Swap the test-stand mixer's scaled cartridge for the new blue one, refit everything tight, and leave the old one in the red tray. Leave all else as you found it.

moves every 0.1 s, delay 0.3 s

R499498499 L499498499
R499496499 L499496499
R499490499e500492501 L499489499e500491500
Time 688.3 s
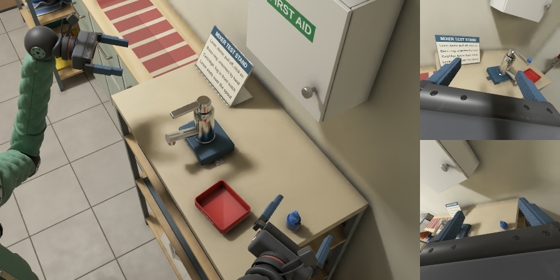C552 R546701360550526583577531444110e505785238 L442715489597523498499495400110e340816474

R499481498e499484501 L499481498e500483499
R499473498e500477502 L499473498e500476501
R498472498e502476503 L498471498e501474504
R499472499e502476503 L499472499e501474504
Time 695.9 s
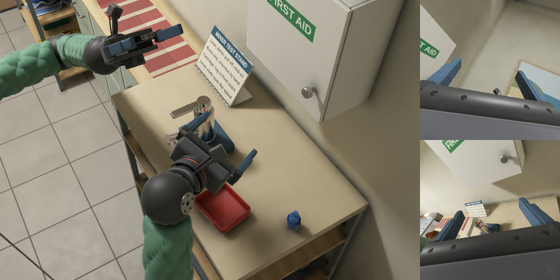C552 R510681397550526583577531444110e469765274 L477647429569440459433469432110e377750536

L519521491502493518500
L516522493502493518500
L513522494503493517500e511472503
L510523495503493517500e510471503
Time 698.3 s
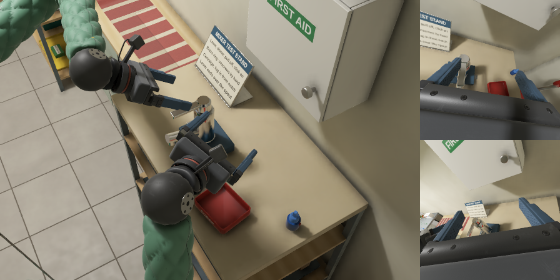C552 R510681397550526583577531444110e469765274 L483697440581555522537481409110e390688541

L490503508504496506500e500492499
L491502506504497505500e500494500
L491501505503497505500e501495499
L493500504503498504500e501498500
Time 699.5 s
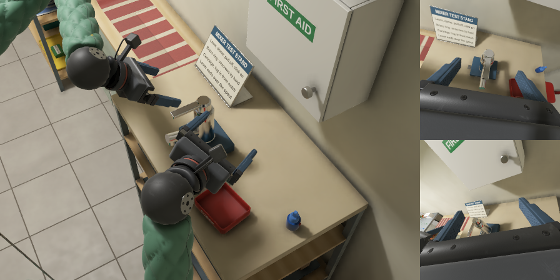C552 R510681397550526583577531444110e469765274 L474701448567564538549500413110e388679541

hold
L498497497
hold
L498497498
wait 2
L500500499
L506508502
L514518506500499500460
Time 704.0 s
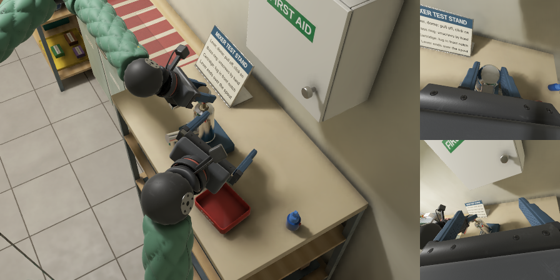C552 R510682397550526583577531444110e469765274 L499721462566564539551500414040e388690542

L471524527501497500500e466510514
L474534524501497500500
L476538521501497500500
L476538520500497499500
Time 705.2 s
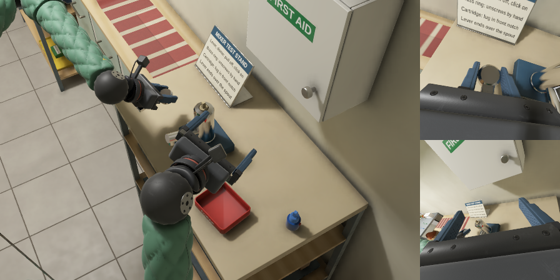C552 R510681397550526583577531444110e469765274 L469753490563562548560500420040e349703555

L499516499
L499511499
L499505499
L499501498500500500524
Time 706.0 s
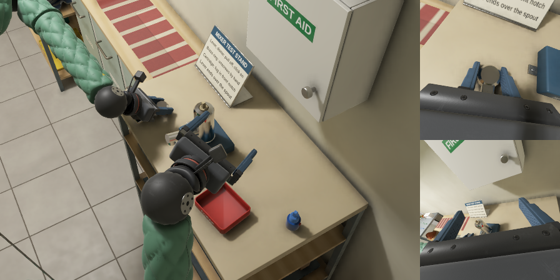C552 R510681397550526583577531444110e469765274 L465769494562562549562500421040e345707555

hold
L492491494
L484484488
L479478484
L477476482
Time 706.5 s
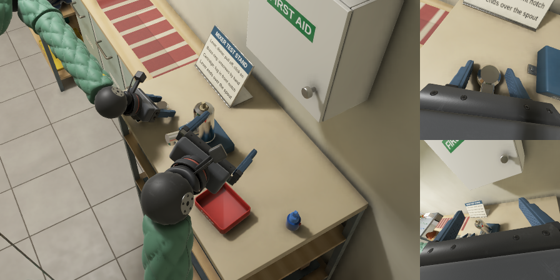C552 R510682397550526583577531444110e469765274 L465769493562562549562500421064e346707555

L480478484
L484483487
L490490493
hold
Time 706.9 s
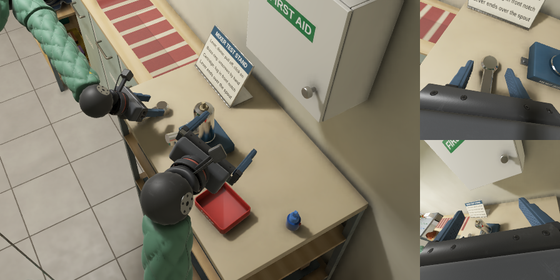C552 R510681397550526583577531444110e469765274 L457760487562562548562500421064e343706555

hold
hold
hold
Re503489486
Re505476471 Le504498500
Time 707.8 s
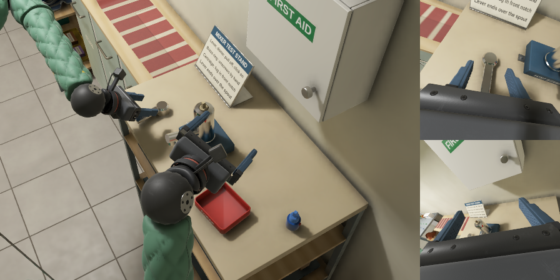C552 R510681397550526583577531444110e470760268 L453757485562562549562500421064e343704555

Re502466473
Re501465475
Re500465475
Re500466479
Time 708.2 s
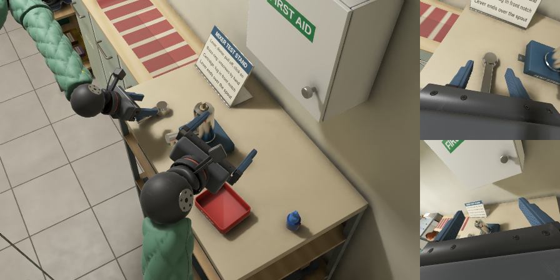C552 R510682397550526583577531444110e472746254 L453757485562562549562500421064e342704555

Re500465482
Re499466482
Re498466483
Re498467486
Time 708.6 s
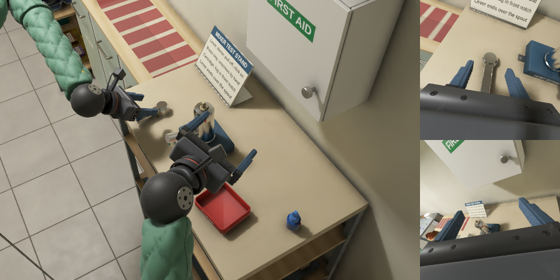C552 R510682397550526583577531444110e472731243 L453757484562562549562500421064e342704555

Re498468488
Re499477493
hold
hold
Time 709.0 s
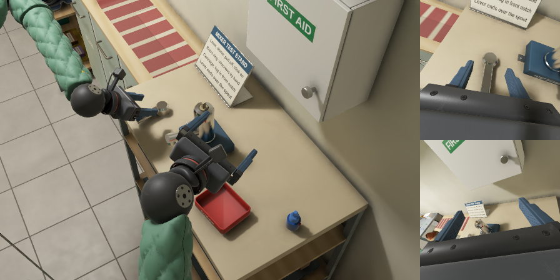C552 R510682397550526583577531444110e472716236 L453757485562562549562500421064e342704555

hold
R496508509498497499500
R492517521495495498469
R488527532492493498500e514502524
R487530536491492497500e515500527
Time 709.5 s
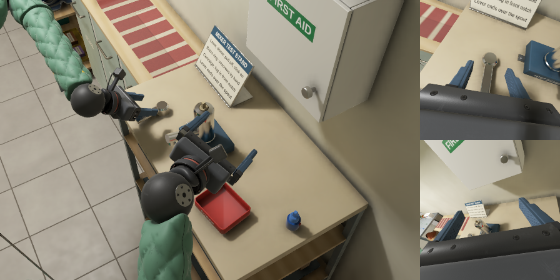C552 R510682397550526583577531444110e471710233 L453757485562562549562500421064e342704555

R486533538491491497500e516501532
R485535539490490497500e516504533
R485533538490490497500e516500535
R485532537490491497500e515499536
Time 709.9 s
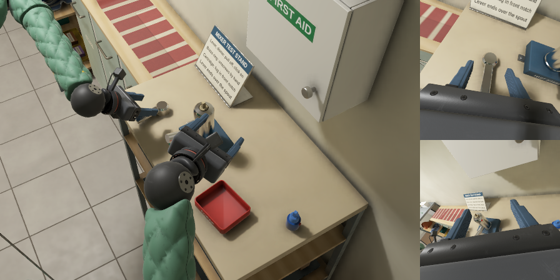C552 R506691408543532584583523449079e476710242 L453757485562562549562500421064e342704555

R485534537490491497500e514502537
R486532538491491497500e513501538
R485535538491490497500e512501540 L499499498
R487533536491491497500e511500541
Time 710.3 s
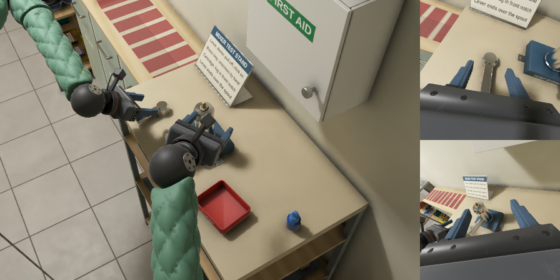C552 R500707425533543584590513458079e482710256 L453758485562562549562500421064e343705555

R489531535492492498500e510500541
R492529534493494498500
R498525532496496499500
R503521530
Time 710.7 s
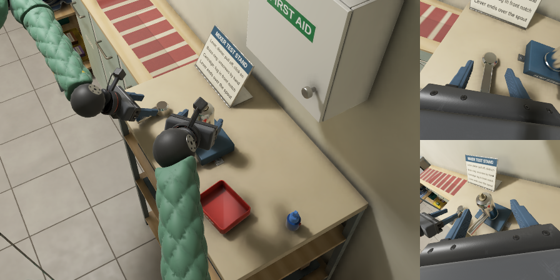C552 R495721441524552582595504470079e486710271 L453757484562562549562500421064e343703555

R505517524
R504513518
R503510514e501506519
R503508512
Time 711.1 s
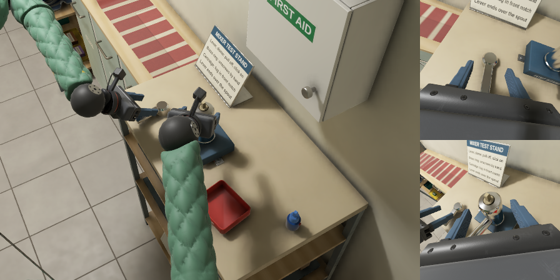C552 R494732455520557580597500476079e489713286 L453757485562562549562500421064e343704555

R501504507
R500501502
hold
hold
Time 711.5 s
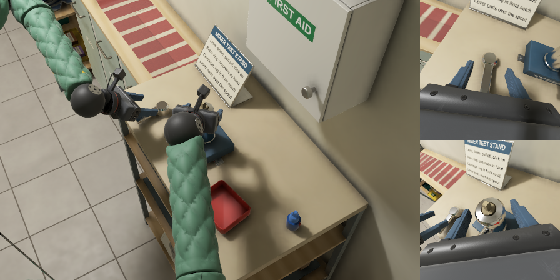C552 R496738463520557580597500476079e489715293 L453757484562562549562500421064e343704555

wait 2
R499497499
R498497498
R498497498
hold
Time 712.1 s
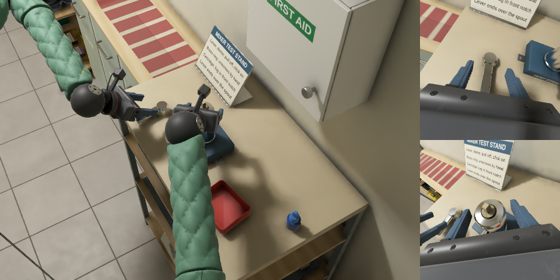C552 R496738463520557580597500476079e489716294 L453757484562562549562500421064e343704555

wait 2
R499499499
R499500499500500500460
R499500499500500500460
R499499499500500500460
R499499499500500500460
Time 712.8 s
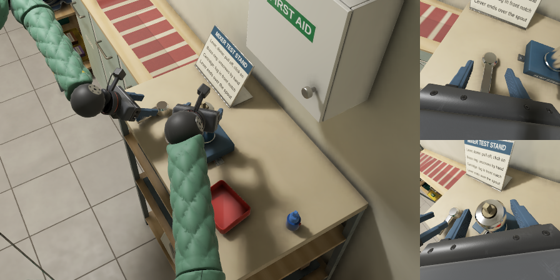C552 R496738463520557580597500476079e489716293 L453757484562562549562500421064e343704555

R499498499500500500490
R499493499500500500490
R499487499500500500490
R499482499
R498481499
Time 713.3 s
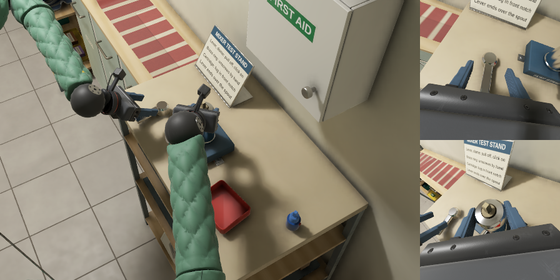C552 R496738463520557580597500476055e489716294 L453757484562562549562500421064e343704555

R499476499e502486505
R499473499e502484506
R499474499e502484504
R499477499e501490505
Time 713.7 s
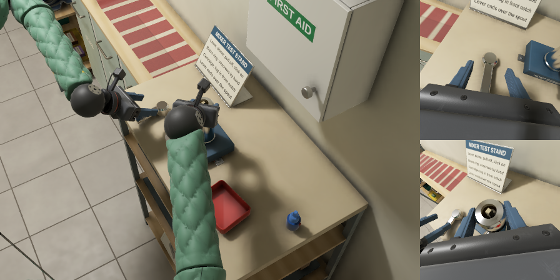C552 R496733463520557579597500476055e489713294 L453757484562562549562500421064e343704555

R499486498e500497504
Re500500505
hold
hold
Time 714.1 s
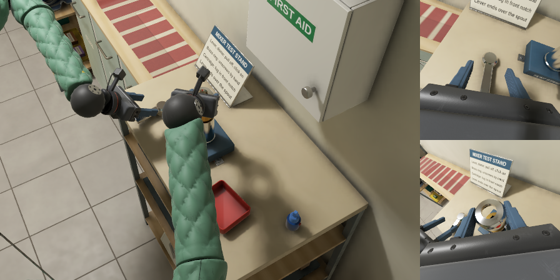C552 R496723463520557579597500476055e490706294 L453758484562562549562500421064e343704555

R506491489500499499500 L505492496500504503507
R514486478 L509487493500508506500
R526489469500498500500 L514482489499511510500
R533500470500497501500 L515480487499513512500
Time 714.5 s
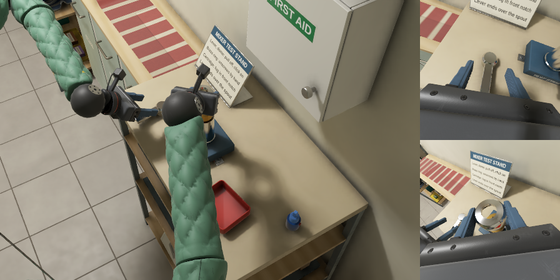C552 R496722463520557579597501476055e490706294 L453757484562562549562500421064e343704555

R539515478501497500500e497512484 L517478487499514513500
R537529490501497500500e498519496 L517479488499514513500
R534538499500497500500e499524506 L518480489498514513500
R533540502e499527511 L518480489498514513500
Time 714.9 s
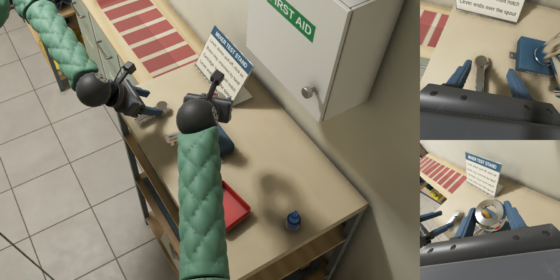C552 R506719453518558580598500478055e489704284 L459751481560570539549506413071e346700555

R532540502500498499500e499527514 L517481487499514512500
R532539501500498499500e499526516 L517481486499514512500
R532540501500498500500e498529518 L518481486499514513500
R531540502501498500500e497530519 L518482487499514513500
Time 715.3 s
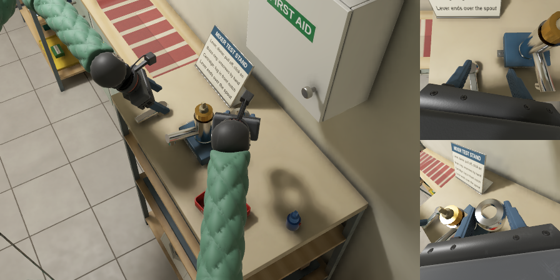C552 R521734452514557581598501483055e488712284 L467744477551582526529512405071e352696554

R527537502 L518483487499514512500
R521535501500499499500 L518484487498514512500
R510529500 L518484487498514512500
R503524499 L519484486499514513500
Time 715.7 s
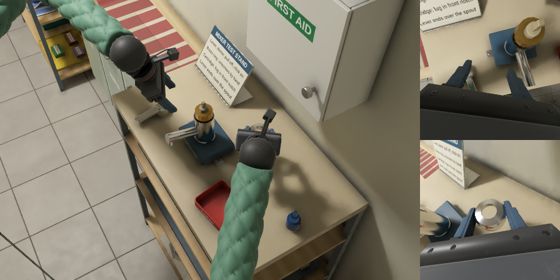C552 R535751453511557581599501486055e488723288 L475737472540591515507513401071e363691552

R500518498 L520485486499514513500e540490483
R499513499 L521486485499514513500e540491482
L520486486499513512500e539493481
R498501499500500500524 L519487487499513512500e540495479
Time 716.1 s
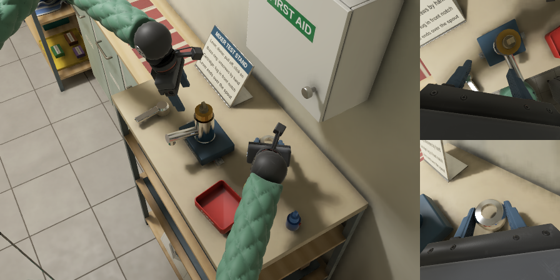C552 R541765454511557581599500487055e486730292 L483731467525597506484510402071e375687548

L516489489499511510500e533496482
L512493492499508507500
L506495495500505504500
hold
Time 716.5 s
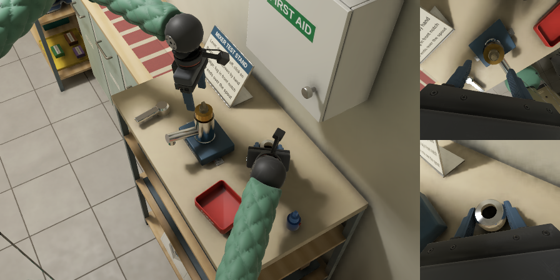C552 R541769454511557581599500487063e486732292 L492726462507600500464503407071e390683541

hold
hold
hold
hold
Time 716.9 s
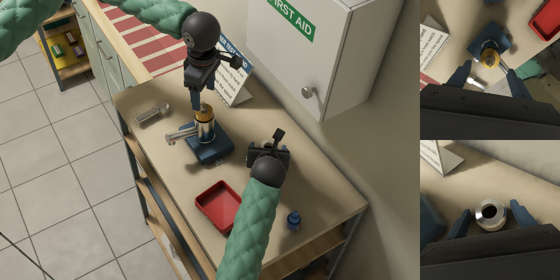C552 R541769454511557581599500487079e486732292 L495724460500600499456499410071e395681537

R498492489 L500511498
R496484480 L499523498
R496479472 L499527498
R494478472 L499523499
R495479473 L499521500e503509499
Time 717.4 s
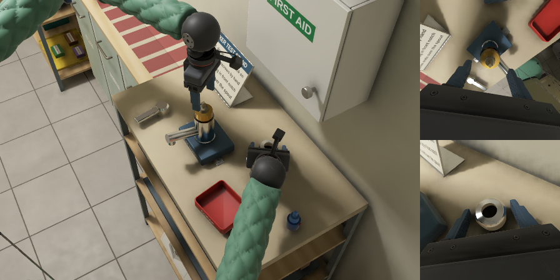C552 R540768453511557581599500487079e486732291 L495726460500600500457500410071e396682537

R496484479 L499516500
R497490487 L499508500
L499503499
hold
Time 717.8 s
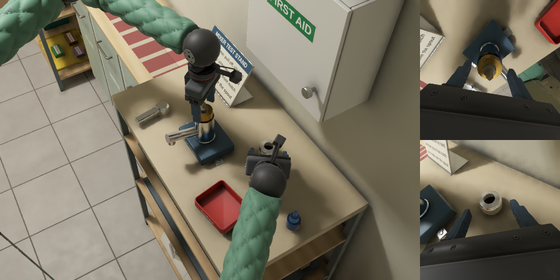C552 R539760442511557581599500487079e485728279 L495737460500600500457500410071e395687538

hold
L499498498501499500460
L499497498501499500460
L499497498500500500460
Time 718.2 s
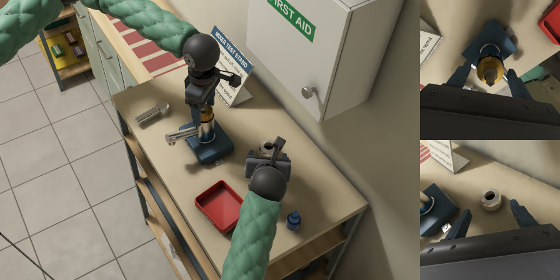C552 R538758439511557581599500487079e485727276 L495740460500600499457500410071e395688538

L499498499500500499460
L499499499500500499460
L499499499500500500490
L499499499500497500490
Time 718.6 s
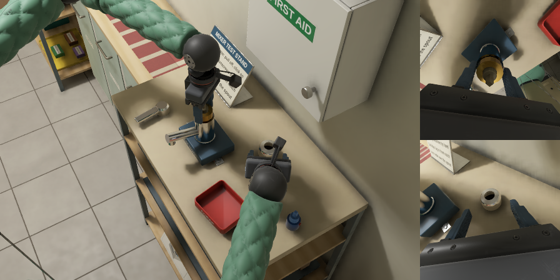C552 R539758439511557581599500487079e485727276 L495739460500600500457500410048e395687538

L499499499500478500490
L499499499500456500500e507501496
L499499499500445500500
L499499499500442500500e505499497
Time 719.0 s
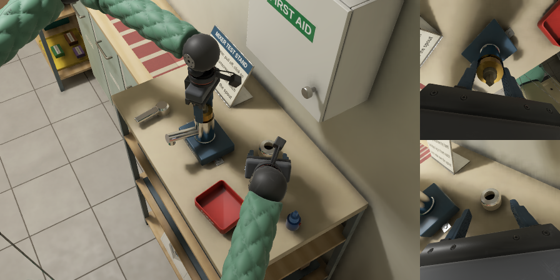C552 R538758439511557581599500487079e485727276 L495739460500600500459500409048e395687538

L499499499500443501500
L499499499499443501500e505500497
L499499499499442500500
L499499499500442500500e505499497
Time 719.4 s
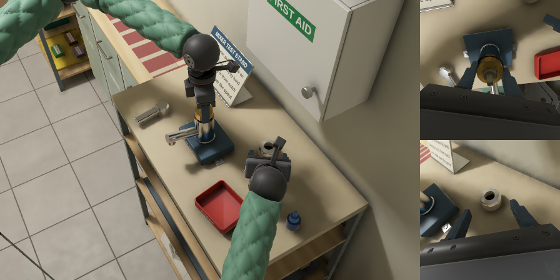C552 R538758439511557581599500487079e485727276 L495739460500600500527500404048e395687538

R499499499 L499499499500442500500
L499499498500443500500e505500497
L499499498499442500500
L499499498499442500500e505500497
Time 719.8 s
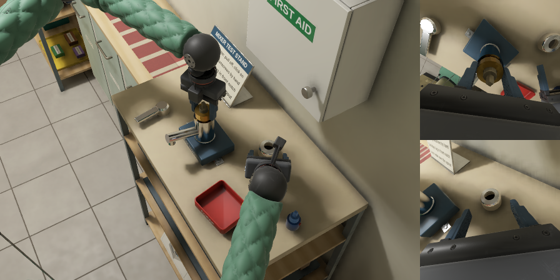C552 R538758439511557581599500487079e485727276 L495739460500600500589500455048e395685538

L499499498499444500500
L499499498500443500500e505498497
L499499498499442501500
L500499498499443501500e505499497
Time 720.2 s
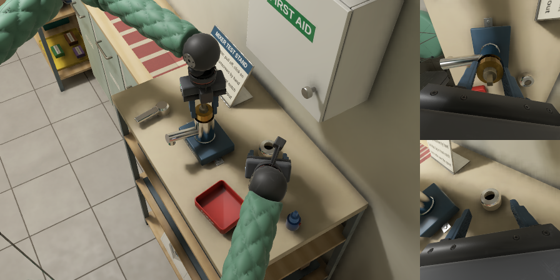C552 R539758439511557581599500487079e485727276 L495739460500600500594500534048e395684538

L500499499499443501500
L500499499499443500500
L500499499499442500500e506499496
L500499499499442500500
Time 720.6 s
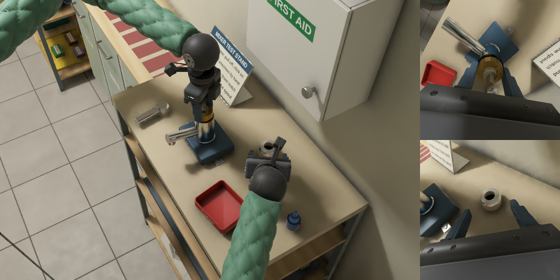C552 R538758439511557581599500487079e485727276 L495739460500600500539500592048e395683538

L500499499499443500500e506498496
L500499499499444500500
L500499499499443500500e505500497
L500499499499443500500
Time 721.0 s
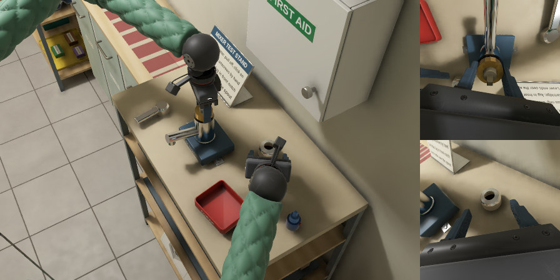C552 R539758439511557581599500487079e485727276 L495739460500600500459500591048e395681538

L500499499499442499500e503498498
L500499499499442499500
L500499499500443499500
L500499499500447499528e505499497
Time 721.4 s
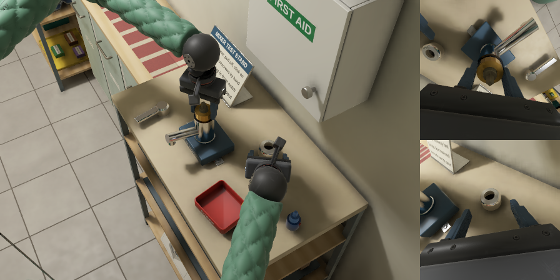C552 R539758439511557581599500487079e485727276 L495739460500600500406500533048e395680538

L500499499500466499500
L499499499500486499500
L499498499
L499497499500500500500
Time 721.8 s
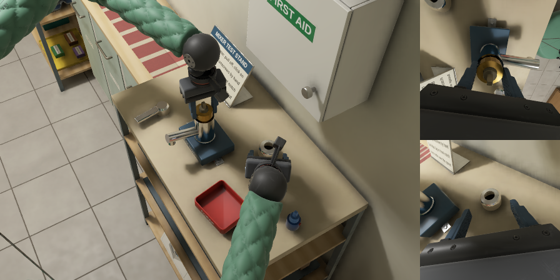C552 R539758439511557581599500487079e485727276 L495739460500600500410500455048e395678537

hold
hold
hold
L499498498500523500500
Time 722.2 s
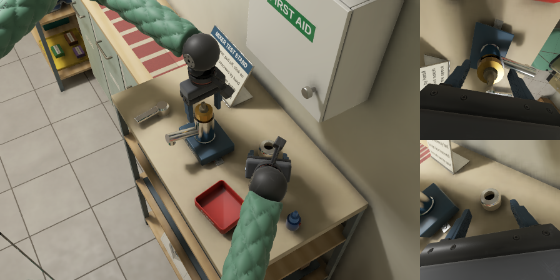C552 R539758439511557581599500487079e485727276 L495739460501600500417500445076e394678537

L499498499500546499500e506505497
L499499499500558499500
L499498499500558499500
L499499498501558500500e507507497
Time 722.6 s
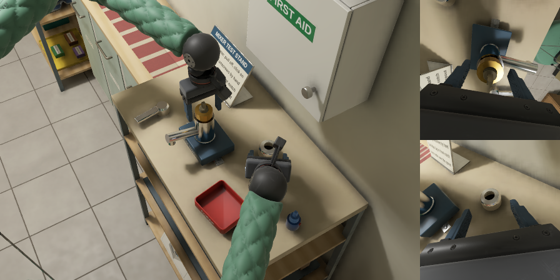C552 R539758439511557581599500487079e485727276 L495739460500600500407500463076e395678538

L499498499501558500500
L499498499500559500500e506504497
L499498499500558500500
L499498499500557499500
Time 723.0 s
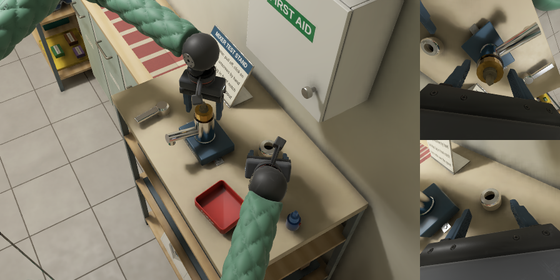C552 R539758439511557581599500487079e485727276 L495739460501600499410501544076e394680538

L499499498500558499500e508507496
L499499499500558500500
L500498499501558500500
L499498499501559499500e506505497
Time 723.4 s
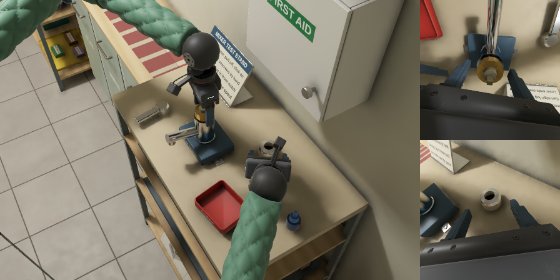C552 R539758439511557581599500487079e485727276 L495739460501600499472501596076e394682538

L499499499500558499500
L499498499500558500500
L499499499501558500500e508507496
L499498498501558499500
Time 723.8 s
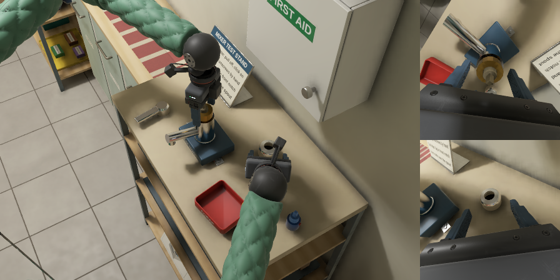C552 R539758439511557581599500487079e485727276 L495739460500600499553501585076e395683538

L499498498500559499500e507503496
L499498499500557500500
L499498499500557500500
L499499499500558500500e506506497
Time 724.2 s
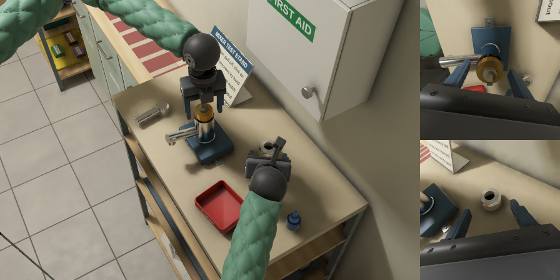C552 R539758439511557581599500487079e485727276 L495739460500600499599500517076e395685538

L499499499500556499500
L499498499501534499500
L499498499501514500500
hold
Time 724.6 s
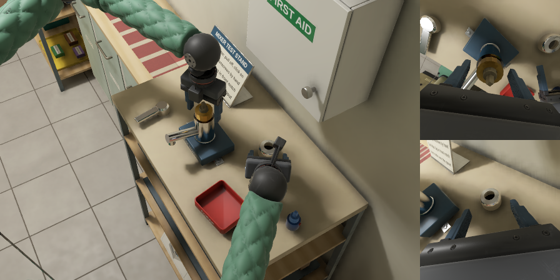C552 R539758439511557581599500487079e485727276 L495739460499600499579500439076e395686538

L499498499500500500460
L499498499500499500460
L499498499500499500460
L499498499500500500460
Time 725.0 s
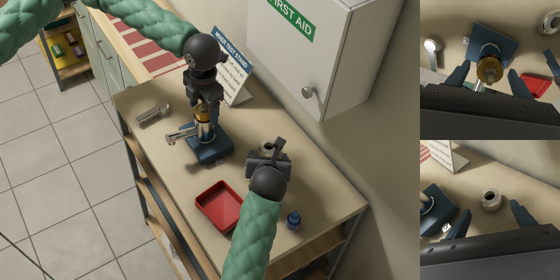C552 R539758439511557581599500487079e485727276 L495739460499600500564500423076e396686538

L499498499500496500490
L499498499500477500490e505499497
L499498499500456500490
L499498499500443500500e505500497
